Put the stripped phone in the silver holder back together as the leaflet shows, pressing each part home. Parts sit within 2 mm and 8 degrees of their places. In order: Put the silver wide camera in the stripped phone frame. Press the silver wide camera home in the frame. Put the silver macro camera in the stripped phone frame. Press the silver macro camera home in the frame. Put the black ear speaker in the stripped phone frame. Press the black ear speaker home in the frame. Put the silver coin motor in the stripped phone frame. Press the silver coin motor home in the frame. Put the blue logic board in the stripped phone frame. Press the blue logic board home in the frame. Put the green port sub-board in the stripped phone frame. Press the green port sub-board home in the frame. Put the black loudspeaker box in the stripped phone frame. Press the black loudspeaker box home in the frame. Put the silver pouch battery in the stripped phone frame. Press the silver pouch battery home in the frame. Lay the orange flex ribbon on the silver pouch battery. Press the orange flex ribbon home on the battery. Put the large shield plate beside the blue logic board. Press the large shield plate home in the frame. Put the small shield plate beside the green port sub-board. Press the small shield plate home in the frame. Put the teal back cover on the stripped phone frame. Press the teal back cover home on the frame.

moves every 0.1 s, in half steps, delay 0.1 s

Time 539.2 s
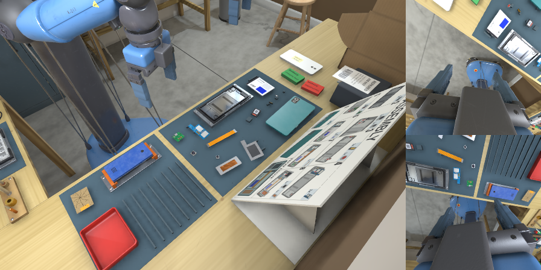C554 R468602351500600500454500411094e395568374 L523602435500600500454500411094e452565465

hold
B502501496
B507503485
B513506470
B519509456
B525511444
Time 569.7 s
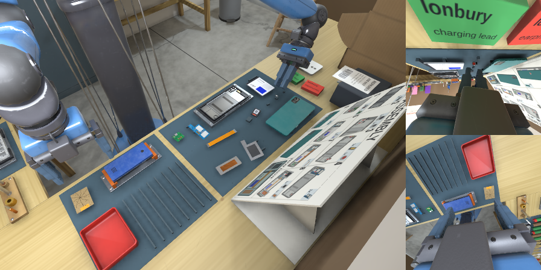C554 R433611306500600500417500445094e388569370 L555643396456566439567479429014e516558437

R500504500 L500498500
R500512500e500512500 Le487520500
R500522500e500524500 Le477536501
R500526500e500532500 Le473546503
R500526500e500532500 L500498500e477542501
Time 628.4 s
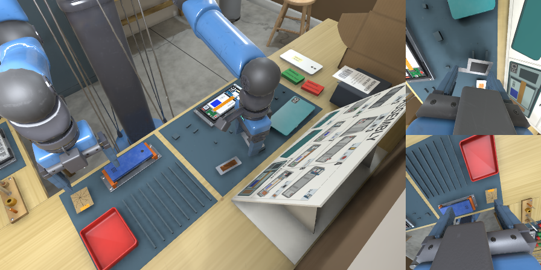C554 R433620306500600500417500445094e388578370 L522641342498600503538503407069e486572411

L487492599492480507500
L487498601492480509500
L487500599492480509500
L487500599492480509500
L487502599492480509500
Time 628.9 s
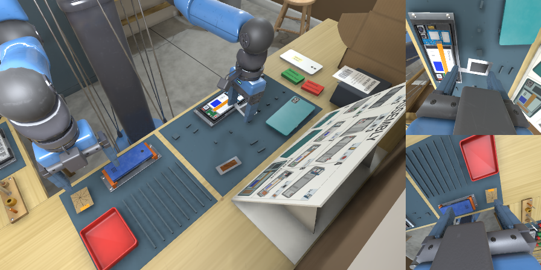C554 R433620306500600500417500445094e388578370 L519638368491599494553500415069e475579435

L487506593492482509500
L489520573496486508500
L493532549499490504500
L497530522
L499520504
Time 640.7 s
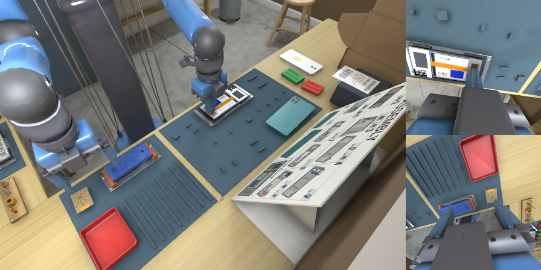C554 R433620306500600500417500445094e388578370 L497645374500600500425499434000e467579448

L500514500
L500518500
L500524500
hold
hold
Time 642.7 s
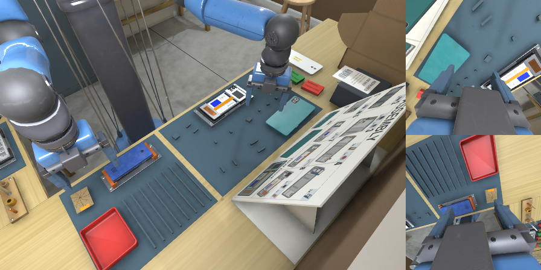C554 R433620306500600500417500445094e388578370 L541639372499600500405499532086e483577429

L585502495499560498500
L581508496501556497500
L554526499502538499500
L525538498500518500500
L508528499
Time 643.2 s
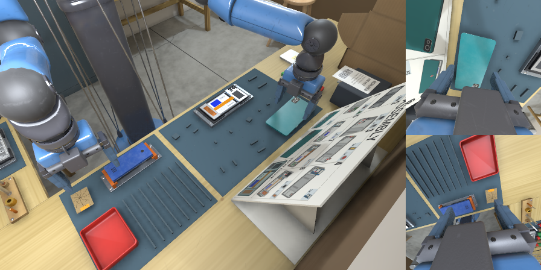C554 R433620306500600500417500445094e388578370 L560643370499600500429499571086e497572419

L500508500499502498500
hold
hold
L500506500
L500512500
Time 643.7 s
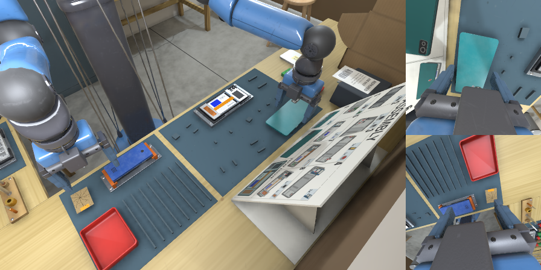C554 R433620306500600500417500445094e388578370 L560645370500600500430500572086e498572419

L500514500
L499512498
L499508498
L498504501
hold
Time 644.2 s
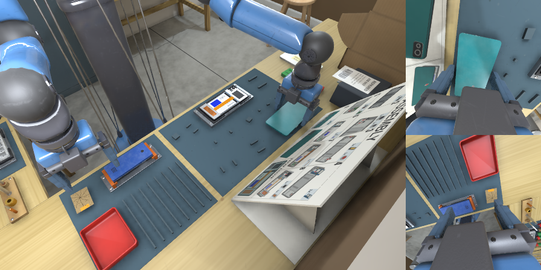C554 R433620306500600500417500445094e388578370 L560649370500600500430500572086e499571418

L501500502500500500497
hold
L500500500
L500500500500500500497
hold
L500498500500500500497
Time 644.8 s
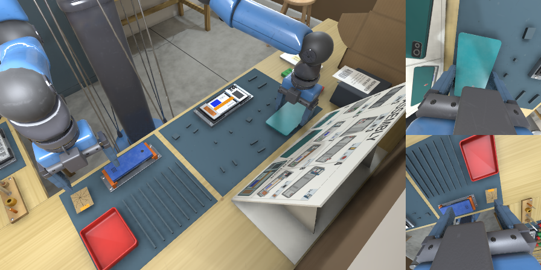C554 R433620306500600500417500445094e388578370 L560649370500600500430500572080e499571418

hold
L498500501500500500497
hold
L500500500500500500497
L500500500500500500497
L500500500500500500497
L500500500500500500497
L500500500500500500497
L500500500500500500497
L500498500500500500497
L500488500500500500497
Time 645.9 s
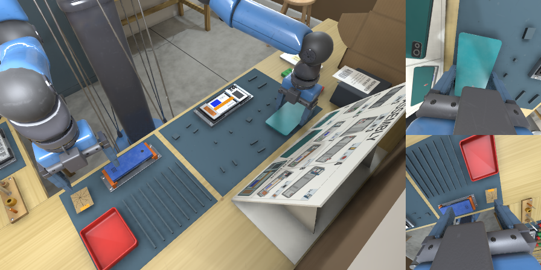C554 R433620306500600500417500445094e388578370 L560649370500600500430500572077e499571418

L496474501500500500497
L481454506500500500497
L461442511500502500497
L434458518497502499497
L413480525497502499497
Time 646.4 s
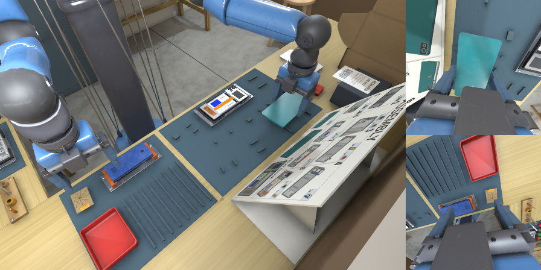C554 R433620306500600500417500445094e388578370 L554639372501600500431501572077e494574422

L402494529498504501497
L401498527498504501497
L401500527498502501497
L401502527498502501497
L402504529496504501497
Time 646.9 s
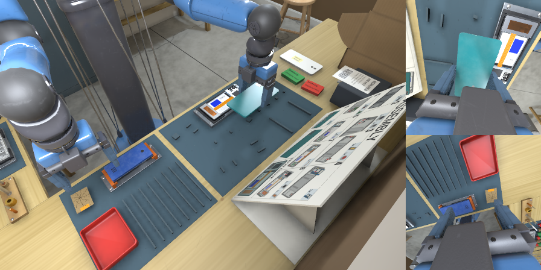C554 R433620306500600500417500445094e388578370 L528637379501600497433503574077e474579437

L406506527496504501497
L429520520
L456532513500500500497
L481530506500500500500
L494522502
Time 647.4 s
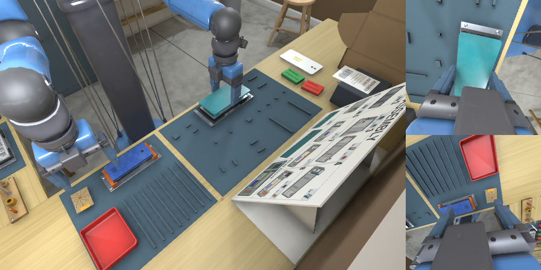C554 R433620306500600500417500445094e388578370 L509642385501600496434504575077e462578452

L499510498500500500497
L500502500500500500497
hold
L500498500500500500497
L500500500500500500497
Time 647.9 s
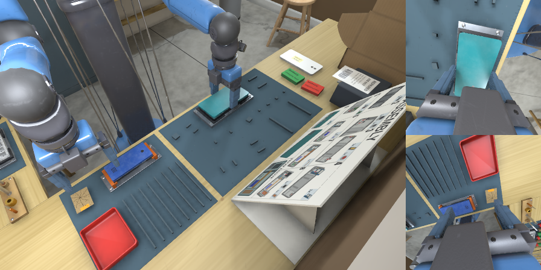C554 R433620306500600500417500445094e388578370 L509644385501600496434504575077e462578453

L502504499500500500497
L502508499500500500497
L501504496500500500497
L499502496
L499502498505500503500
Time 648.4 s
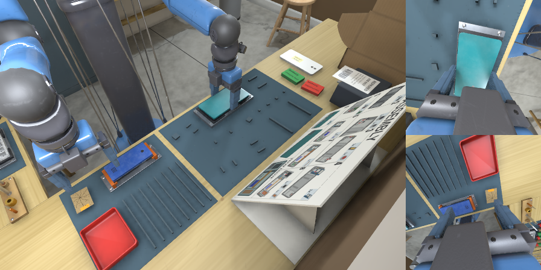C554 R433620306500600500417500445094e388578370 L509645384501600496434504575077e463578452

L500502500509500503497
L500502500507500502500
hold
hold
hold
L500498500500500500510
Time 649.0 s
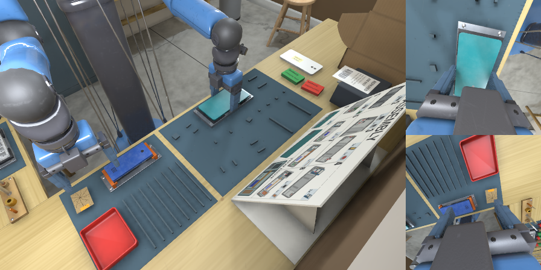C554 R433620306500600500417500445094e388578370 L509646384500600500434500575077e464578450

L500500500500500500505
hold
hold
hold
hold
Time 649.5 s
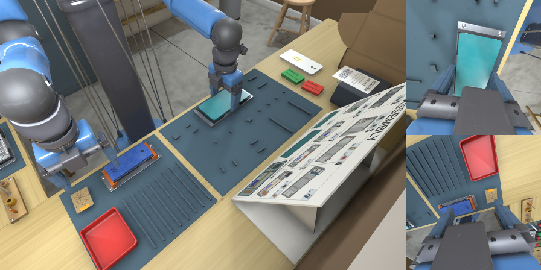C554 R433620306500600500417500445094e388578370 L509646384500600500434500575082e464578450

hold
hold
L500494500
L500490500500500500467
L500492500
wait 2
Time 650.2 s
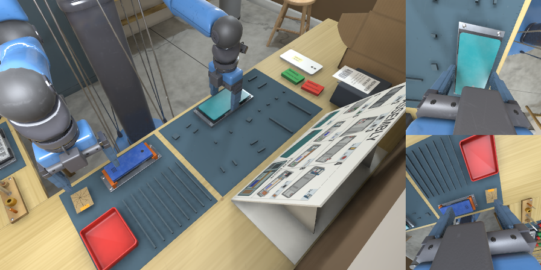C554 R433620306500600500417500445094e388578370 L509644384500600500434500575078e464578450

hold
hold
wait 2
L498500501
L498506501
L500512500
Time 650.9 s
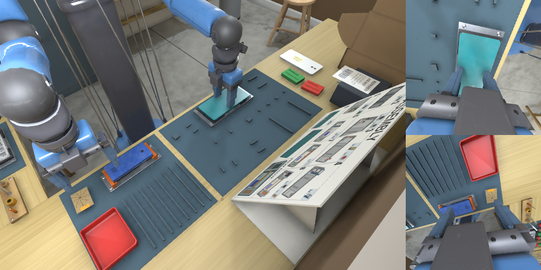C554 R433620306500600500417500445094e388578370 L509645384500600500434500575049e464578450

L500516500
L501522502
L501522502
hold
hold
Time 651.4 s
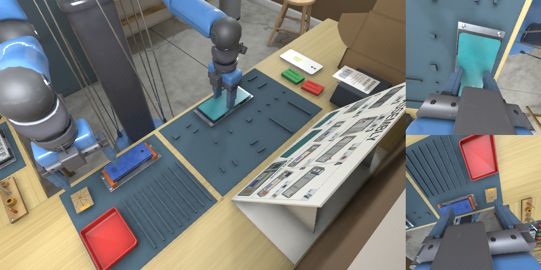C554 R433620306500600500417500445094e388578370 L509645384500600500434500575049e465578450

L501496502500500500540
L497470503500500500540
L491438509500500500540
L484416520500502500540
L477408527500502500537
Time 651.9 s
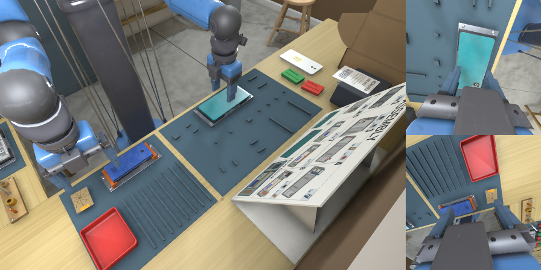C554 R434620306500600500417500445094e388578370 L508636386500600500434500575065e463578452

L475408527500500500500
L478420522
L485440518
L492468509
L499490503
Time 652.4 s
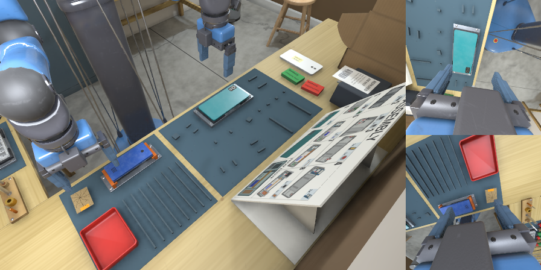C554 R433620306500600500417500445094e388578370 L502616392500600500435500576094e460577457

hold
hold
hold
hold
hold
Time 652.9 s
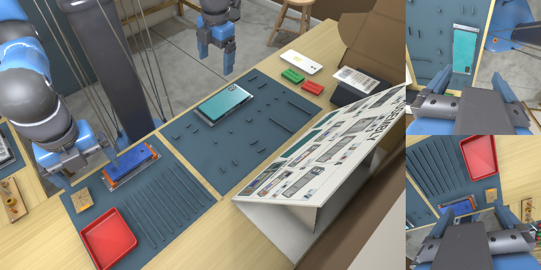C554 R433620306500600500417500445094e388578370 L502615392500600500435500576094e460577457

hold
hold
hold
hold
hold
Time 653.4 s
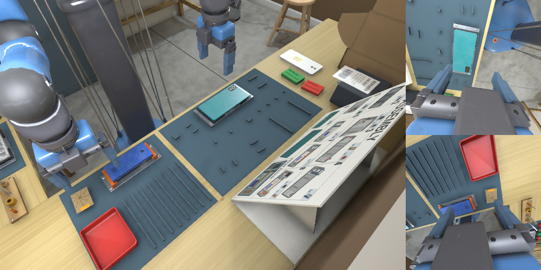C554 R433620306500600500417500445094e388578370 L502615392500600500435500576094e460577457

hold
hold
hold
hold
hold
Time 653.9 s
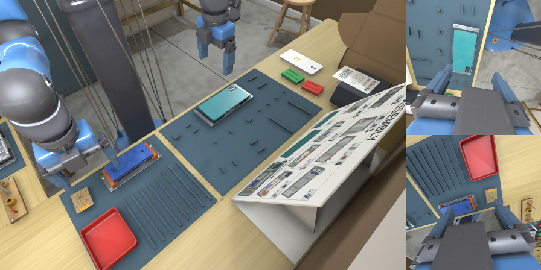C554 R433620306500600500417500445094e388578370 L502615392500600500435500576094e460577457

done
